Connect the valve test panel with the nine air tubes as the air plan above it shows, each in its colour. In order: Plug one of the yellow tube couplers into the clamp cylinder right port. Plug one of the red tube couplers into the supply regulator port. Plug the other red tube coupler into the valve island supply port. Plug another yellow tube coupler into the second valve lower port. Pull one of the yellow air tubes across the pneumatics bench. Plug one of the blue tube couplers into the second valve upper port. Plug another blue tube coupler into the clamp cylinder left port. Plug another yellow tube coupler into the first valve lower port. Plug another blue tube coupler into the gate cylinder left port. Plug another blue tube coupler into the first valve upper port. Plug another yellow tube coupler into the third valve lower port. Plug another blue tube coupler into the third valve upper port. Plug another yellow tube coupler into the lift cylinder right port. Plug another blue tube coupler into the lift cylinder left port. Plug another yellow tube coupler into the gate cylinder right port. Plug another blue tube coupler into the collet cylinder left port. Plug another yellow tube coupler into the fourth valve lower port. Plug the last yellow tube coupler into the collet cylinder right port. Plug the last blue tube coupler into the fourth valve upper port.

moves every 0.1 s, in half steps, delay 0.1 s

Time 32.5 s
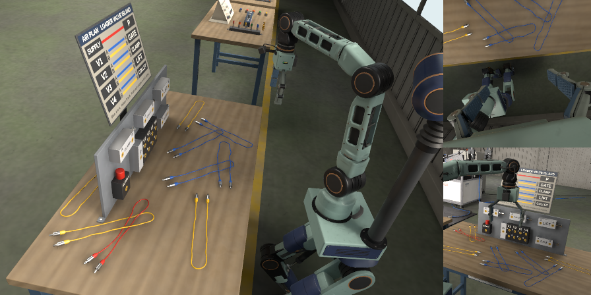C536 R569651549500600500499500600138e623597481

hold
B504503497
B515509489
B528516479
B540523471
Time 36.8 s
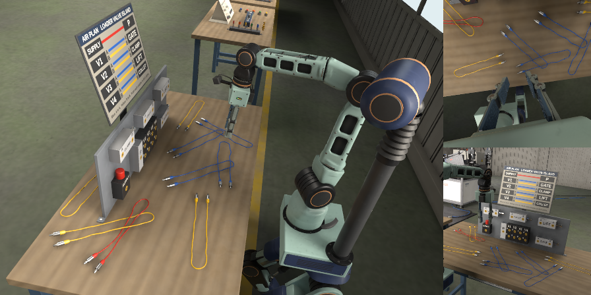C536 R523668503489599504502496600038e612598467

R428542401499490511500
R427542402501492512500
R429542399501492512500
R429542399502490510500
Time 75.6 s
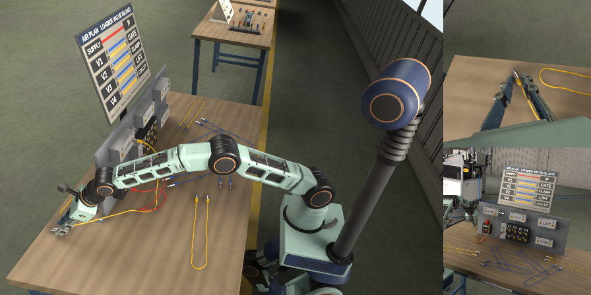C536 R393734437441580503484484597023e518650444

hold
hold
hold
hold
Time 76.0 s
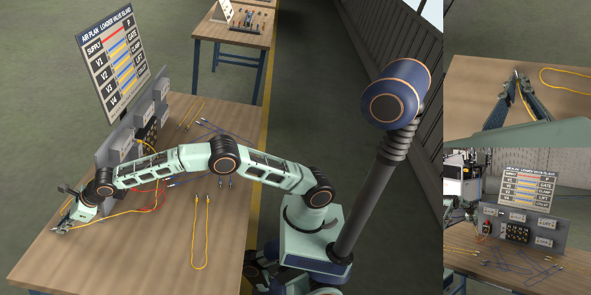C536 R393734437441580503484484597011e518650444

hold
R502468501
R509434500500502500500
R537410495500504500500
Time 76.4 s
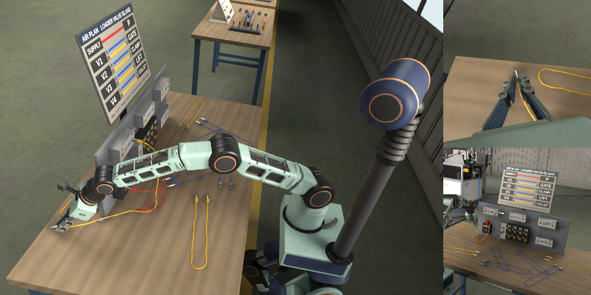C536 R394730437441580503484484597011e518649444

R568414491498504499500
R594426489497506501500
R612444490496506498500
R619458489496506498500
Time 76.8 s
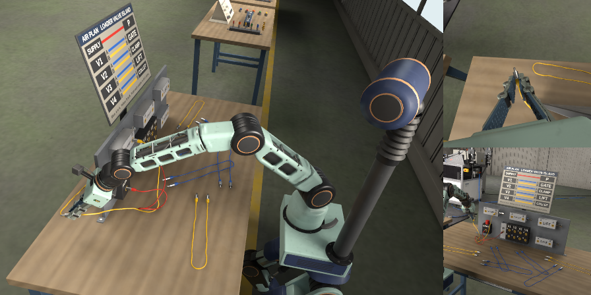C536 R410713435440580504487486598011e531629443

R624462489499506497500
R625464487499506497500
R625464487497508496500
R622466488497508496500
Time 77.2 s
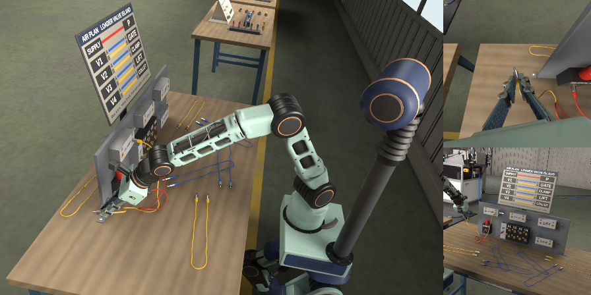C536 R436704433439579505491488599011e554611441

R624466489497506496500
R623466500498506499500
R620468517498506499500
R609472547497506496500
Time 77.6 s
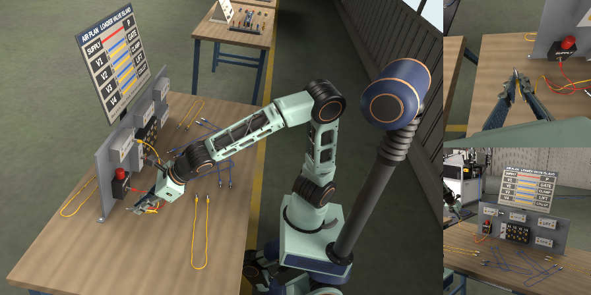C536 R463696432440580506496490599011e578600445

R590478578497506496500
R561490603497506496500
R541496619496508498500
R526500625498508499500
